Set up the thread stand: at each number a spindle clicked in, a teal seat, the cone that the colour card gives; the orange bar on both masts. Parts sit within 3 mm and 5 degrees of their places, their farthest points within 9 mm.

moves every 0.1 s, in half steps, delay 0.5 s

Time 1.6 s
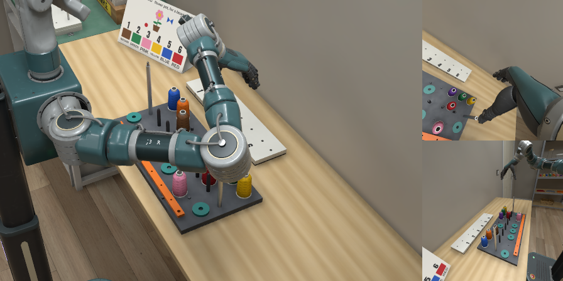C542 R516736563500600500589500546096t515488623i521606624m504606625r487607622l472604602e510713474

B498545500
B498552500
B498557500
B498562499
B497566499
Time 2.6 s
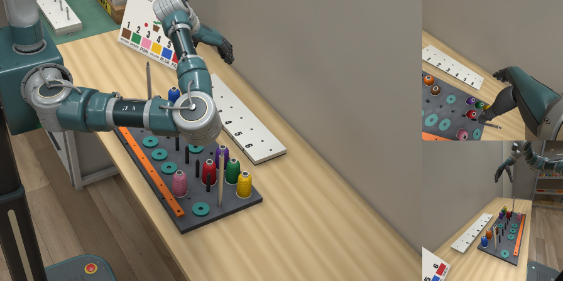C542 R499735593500600500589499546096t515488623i521606624m504606625r487607622l472604602e493713505

B498561500
B498555500
B498549499
B498542500
B499534500
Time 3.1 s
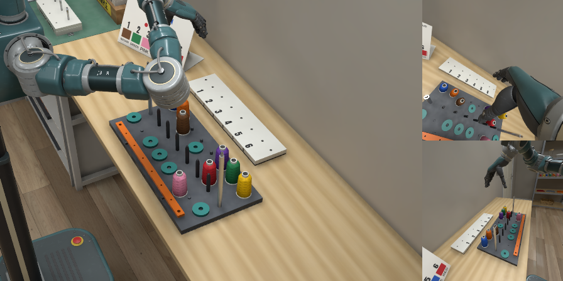C542 R481736626500600500589499546096t515488623i521606624m504606625r487607622l472604602e475713537

B499525500
B499516500
hold
hold
hold
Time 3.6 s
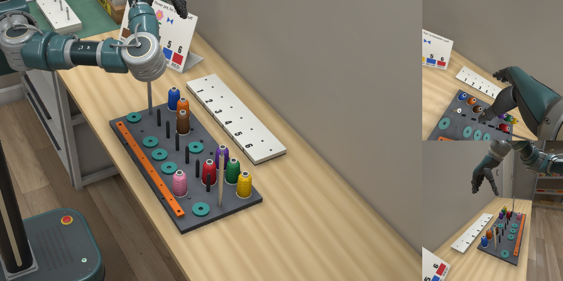C542 R467735651500600500589499546096t515488623i521606624m504606625r487607622l472604602e460713562

hold
hold
hold
hold
hold
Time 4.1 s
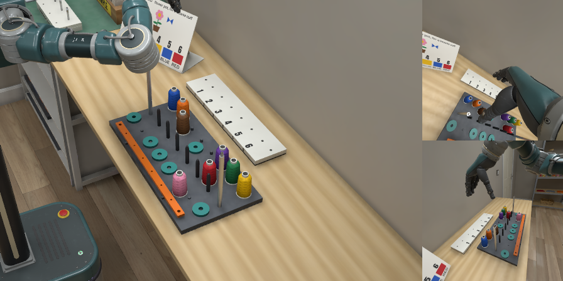C542 R463735658500600500589499546096t515488623i521606624m504606625r487607622l472604602e457713568

hold
hold
Ri501500500r500494501l500499500
Ri502500500m501500500r500467498l502482507
Rm502500500r502438474l505451500
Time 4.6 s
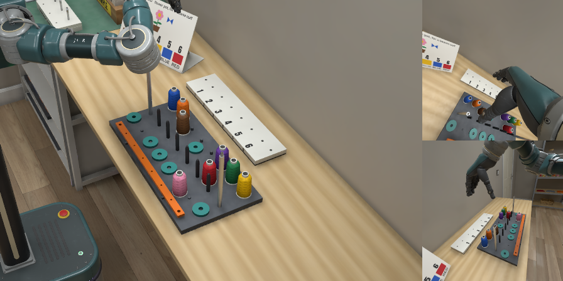C542 R463735658500600500589499546096t515488623i521606624m504606625r487607622l472604602e457713569

Ri502500500m502500500r502445453l507437474
Rr503469452l505456455
Rl503484459
Rl500500480
Rl501500496
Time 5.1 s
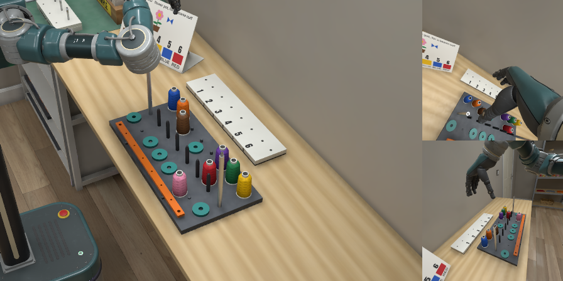C542 R463735658500600500589499546096t515488623i522605624m504606625r487585622l473594607e457713569

R497500497500502500500t500505501i500492501m500495500r500501496l501500497
R500500485500508500500t500510501i500486501m500489500
R504514470500516500500t500511501i500486500m500488500
R506542458500526500500t500513500i500489500m500488500
R507564454500532500500t500512500i500488500m500488500
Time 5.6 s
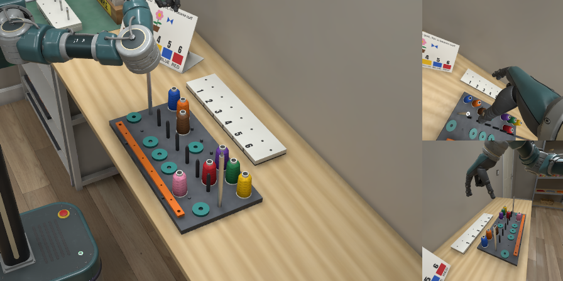C542 R463735658500600500589499546096t515488623i524605624m506606625r490539570l478539562e457713569

R506570457500534500500t500513500i500487500m500488500
R505570459498534501500t500513500i500488500m500488500
R504568463498534499500t500512500i500488500m500488500
R504566465499534498500t500510500i500488500m500488500
R504566465500534500500t500509500i500495500m500488500e492522481
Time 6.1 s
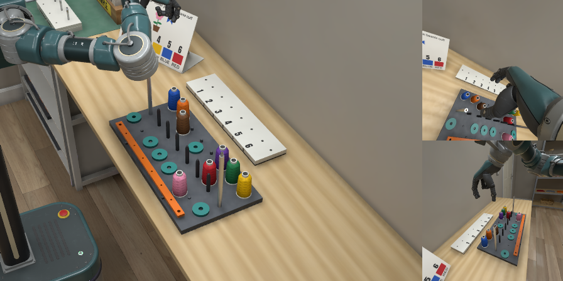C542 R465742650500600501595500532072t515502624i524588625m506592625r490540567l479539560e456715564

R504566465500534500500t500509500i500495500m500493500
R504564465498534501500t500508500i500497500m500495500
R504566465498534501500t500503500m500496500
R504568465500534500500m500499500
R504570463500534500500t500505499i499496499m500497499r500500498l500500499
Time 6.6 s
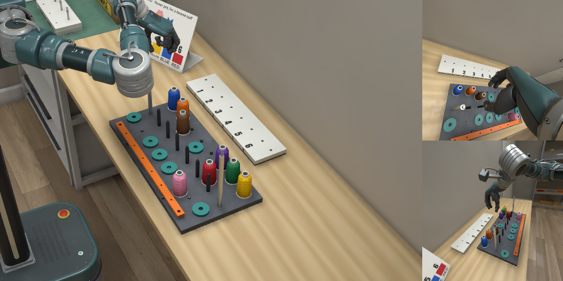C542 R467761640500600501600500500035t515520624i524568625m506573625r490540567l479539560e454724559

R506574463500534500500t500501500i500499500m500499500r500500499l500501500
R508578462499534498500t500506499i500497499m500496499r500500499l500500499e490528488
R505582461498532499500t500499500i500502500m500501500l500500501
R503576468498526501500m500501500
R501562477500518500500
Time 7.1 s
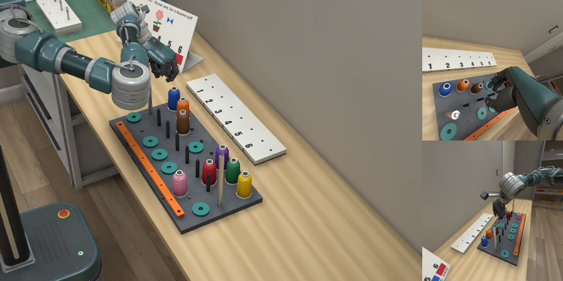C542 R469779630500600501595500469022t515527624i524565625m506565625r490540567l479539559e452732555

R500540487500510500500
R499516496500504500500
hold
R497498503
hold
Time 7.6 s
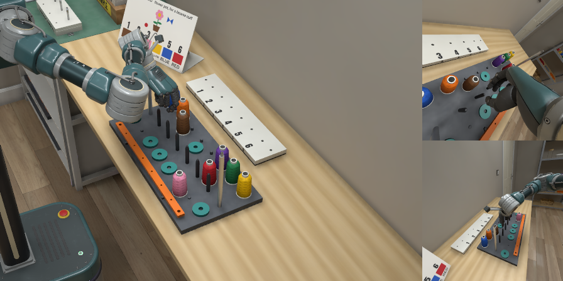C542 R471800620500600500583500444019t515530624i523564625m506564625r490540566l478539560e450740553

hold
hold
hold
R496498501
hold
R496498501
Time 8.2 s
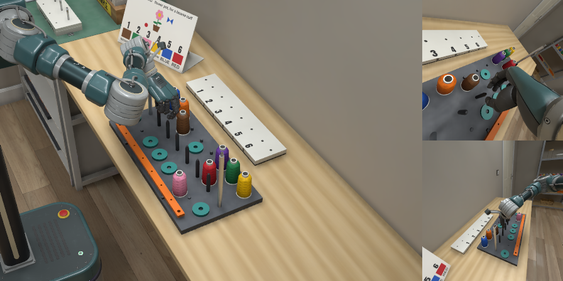C542 R471804619500600500581500441020t515529624i523564625m506564625r490540566l478539560e449743553

R496498501
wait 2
R500512500
R503528497
R501544498
R499554498e497516505
R496550501e500512506
R498536501
R496518501
hold
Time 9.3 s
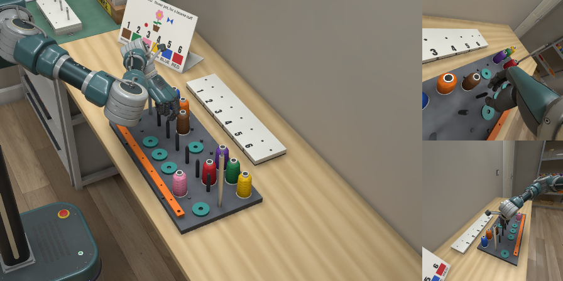C542 R472807619500600500581500441020t515529624i523564625m506564625r490540566l478539560e449744553

hold
R498498501
hold
hold
Rt500504500i500496500m500496500
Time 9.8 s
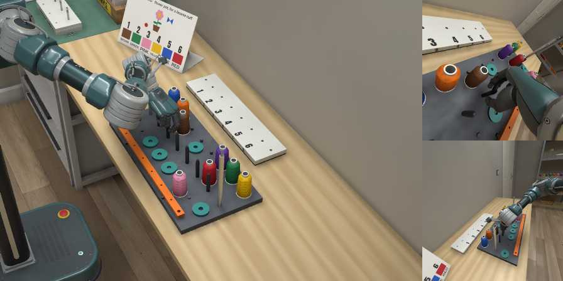C542 R472818619500600500581500441020t515529624i523564625m506564625r490540566l478539560e448747554

hold
Rm500496500
Rt500503500i500496500m500495500
Rt500503500i500496500
Rt500503500i500496500m500495500
Rt500503500i500496500m500495500
Rt500499500i500496500m500495500
Ri500495500m500501500
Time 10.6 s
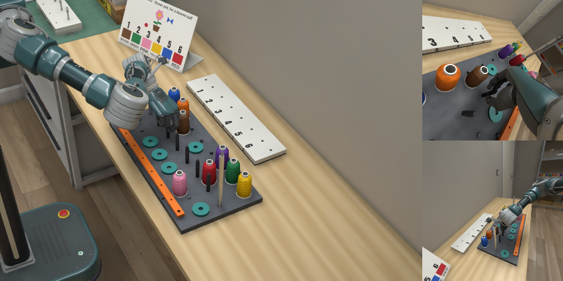C542 R472818619500600500581500441013t515533624i523561625m506560625r490540566l478539560e448747554

Rt500503499i500500499m500499499
Rt500507499m500498499r500500498l501500498
Rm500497499r500500497
R498490501t500505499i500499500l501500497
R498476501r500500497
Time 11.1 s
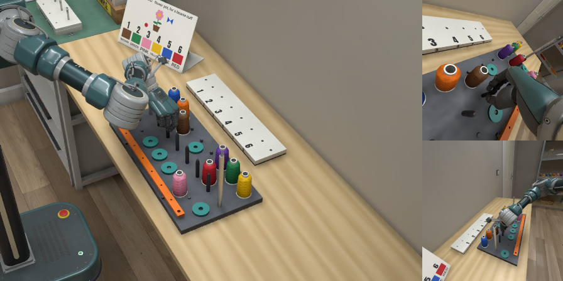C542 R472818619500600500581500441006t515534625i524556625m506555626r490540566l478539560e448747554

R498452501i499497500r500501498l500501498
R498428501r500501498
R499408502
R499396502e506456492
R508402519500494500500
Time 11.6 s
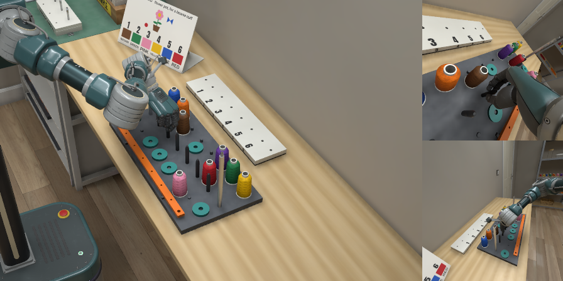C542 R472817619500600500581500441005t516536624i524556625m506555626r490540563l479539558e448747554

R522422548500484500500
R535452575500476500500
R544482591500472500500
R545504595499468498500
R544516591499464498500e518500561
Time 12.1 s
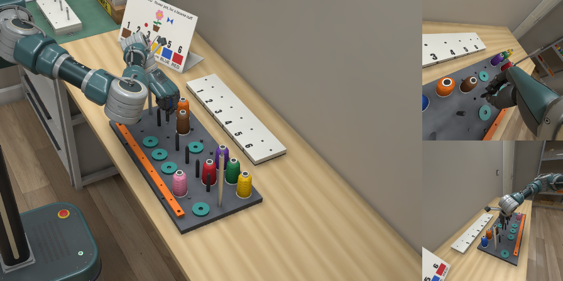C542 R472797619500600500581500441005t516535624i523556626m506555626r490541561l479540556e449739552

R543524588500464500500e515502556
R542526586502464499500e511506551
R540530586501464498500e508510550
R540530586501464498500e506514555
R543534588502464499500e504514557
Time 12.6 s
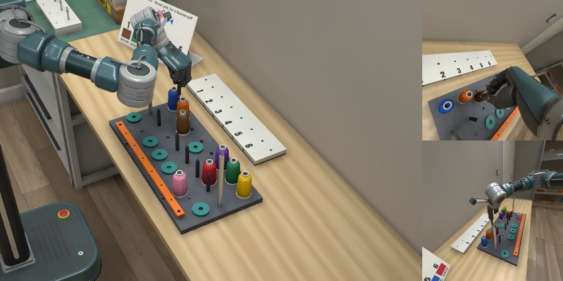C542 R482786638500600500592500460005t515535624i523555626m506555626r490541561l479540556e455736565

R543536589502466499500e502514562
R543540589501468498500e497520568
R542544586501470498500e494522573
R534544571502478499500e490524565
R523538550502486499500e489522549
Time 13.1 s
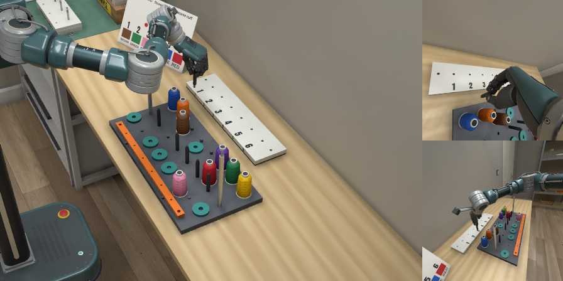C542 R494793661500600499600500493005t516535624i523555626m506555626r490541561l479540556e459738581

R512528526501492498500e492516529
R502516508e497506511
Re499502502
R498498501502500499500
hold
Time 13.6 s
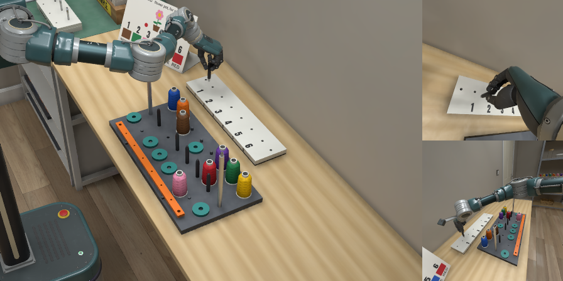C542 R506804684499600499598501520005t516535624i523555626m506555626r490541561l479540555e458742599

hold
hold
hold
R496512501
R498524501
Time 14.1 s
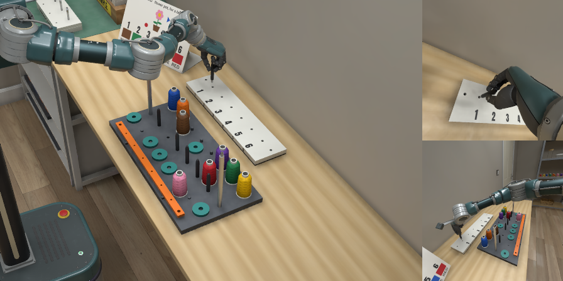C542 R508808687500600500597500524005t516535624i523555626m506555626r490541561l479540555e457744603

R500524500
R504516499
R501514498
R499512498
R496512499
R494512502
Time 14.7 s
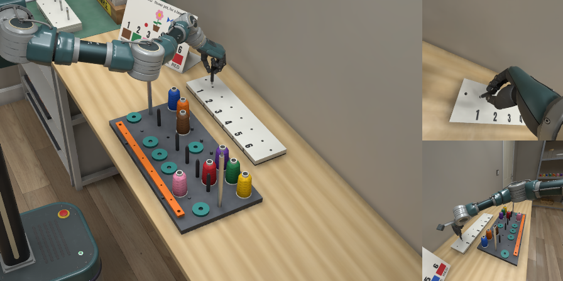C542 R508811687500600500597500524005t515535624i523555626m506555626r490541561l479540555e457745603

hold
hold
hold
hold
hold
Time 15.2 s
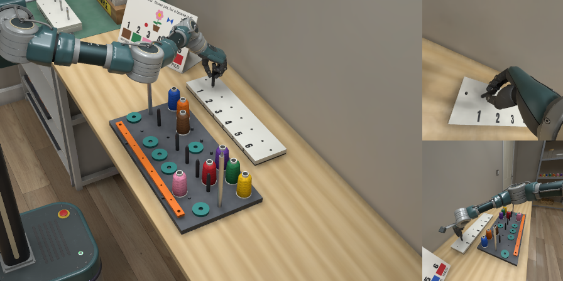C542 R508815687500600500597500524005t515535624i523555626m506555626r490541561l479540555e456747604

Rt500502499i500499499m500499499
Rt499500500i500499500m500499500
Rt500499500i500501500m500501500
Rt500498500i500502500m500502500
Rt500498500i500503500m500503500
Rt500497500i500504500m500504500
Rt500495500i500507500m500508500r500500502l500500501
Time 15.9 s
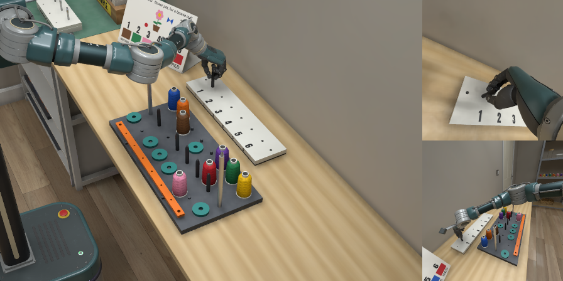C542 R508816687500600500597500524005t515535624i523555625m506555626r490541561l479540555e456748604

Rt500497500r500499503l500500502
hold
Rr500500502l500500502
R498494501r500500502
R498492501r500500502
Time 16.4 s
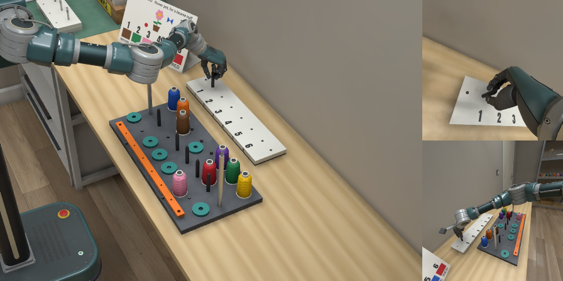C542 R508816687500600500597500524011t515532625i524558625m506558626r490541561l479540555e456748604

R498482501
R498468499l501499501
R502458501
R507456504
R512466507
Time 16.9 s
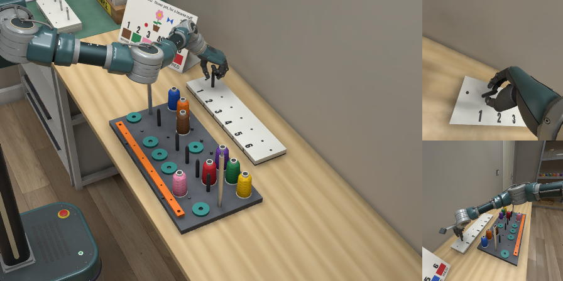C542 R508816687500600500597500524020t515529625i524564625m506565626r490540564l478540558e456748604

R519480507e501486516
R514496504
R505510503
R498520501
R494528500
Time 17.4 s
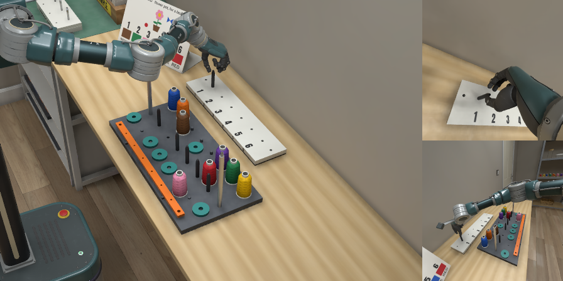C542 R509808687500600500597500524020t515529625i524564625m506565626r490540566l479539559e457744603

R491534498
R493544496
R497548497t502498501
R499550496
R498548494t504496502
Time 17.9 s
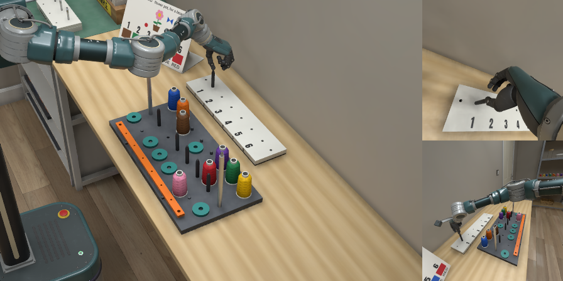C542 R513807688500600500597500524020t515530624i524564625m506565626r490540566l479539559e457743606

Rt505495502
R500548494t506494503
Rt506494503
Rt507493503
hold
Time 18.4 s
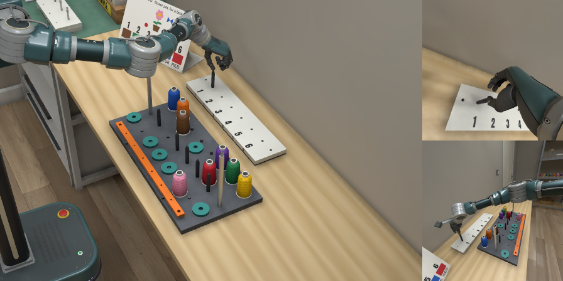C542 R512808689500600501597500524017t512532623i524564625m506565626r490540566l479539559e456745607

Rt507493503
R496538495t507492503
R496520495t508492503
R490494488
R474464476t506491502e514474454
R456440457t499499500
R437444435t495504499
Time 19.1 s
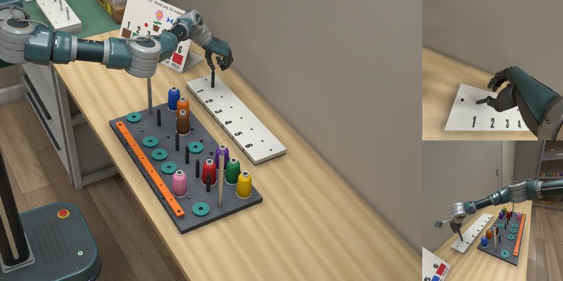C542 R512808688499600501597500524018t513531624i524564625m506565626r490540566l479539559e456745607

R429466423t495505498
R429478423
R429484423e493488412
R427488423t499501500e489488420
R425492422e484490417
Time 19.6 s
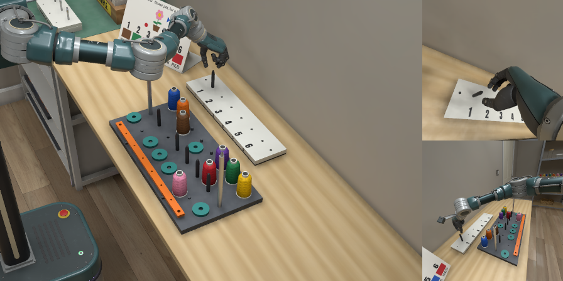C542 R506800682500600500597500524025t520524626i524564625m506565626r490540566l479539559e459740598

R427494422
R426498420
R427504422
R430516425
R435530429
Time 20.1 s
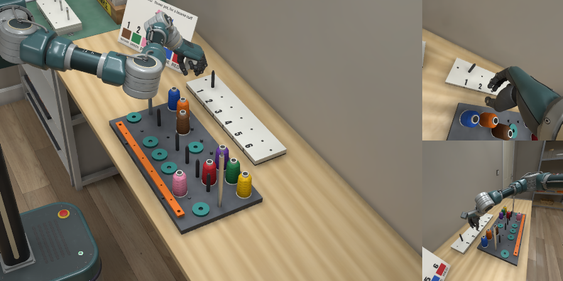C542 R488795661501600501597499524020t515529625i524564625m506565626r490540566l479539559e457737573

R449538446e471506452
R468542470e484504474
R486534489e493506490
R496516499e496506495
hold
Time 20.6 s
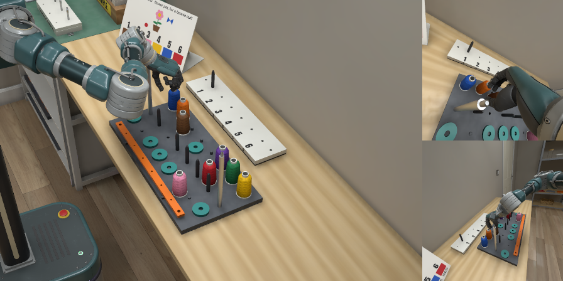C542 R469797640501600501597499524020t515529625i524564625m506565626r490540566l479539559e450737553

hold
hold
R496500501
hold
hold
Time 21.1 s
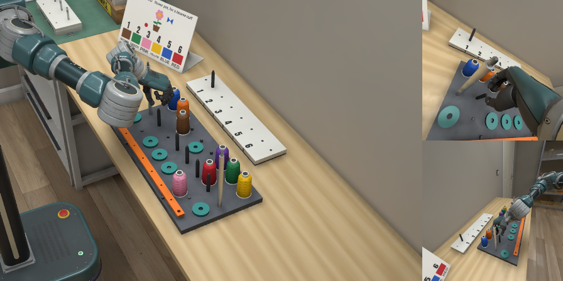C542 R464805634501600500597499524020t515529625i524564625m506565626r490540566l479539559e446739546

hold
R499512498
R499528498
R499542498
R498550501
R498546501
R496534501
R496518501500500500500
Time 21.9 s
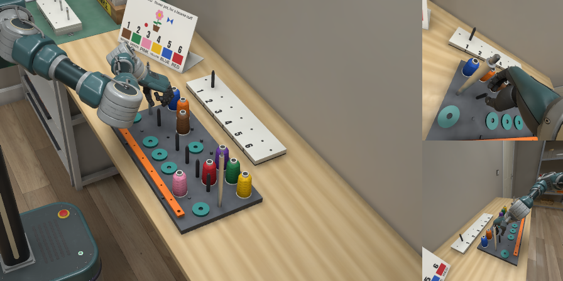C542 R464806633501600500597499524020t515529625i524564625m506565626r490540566l479539559e446740546

hold
hold
hold
hold
Rt500506500i500495500m500494500
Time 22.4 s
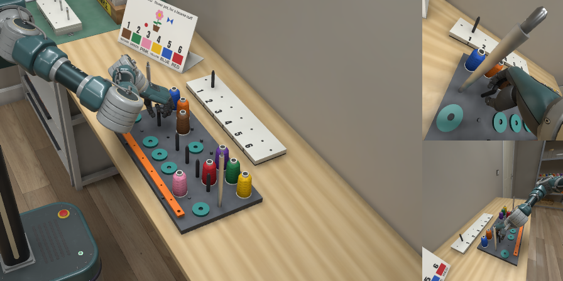C542 R464818633500600500597500524020t515529625i524564625m506565626r490540566l479539559e445745547

hold
Rt500506500i500495500m500494500
Rt500506500i500495500m500494500
Rt500505500i500495500m500494500
Rt500502500i500494500m500499500
Rt500504498i500498499m500498498
Rt500507498m500497498r500500498l500500499
R498492501r500500497l500500498
